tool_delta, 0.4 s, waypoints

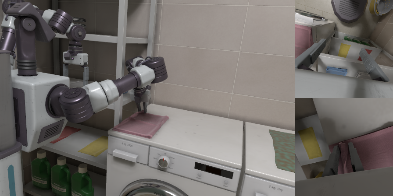R 6 429 1252, 18 95 27, 92 -6 -40, 27. L -324 236 1060, 0 100 0, -92 0 39, 104. Camera 445, 2 26 96, 100 -8 0

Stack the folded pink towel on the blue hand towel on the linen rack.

R507510458503500507506 L501501500500500500500
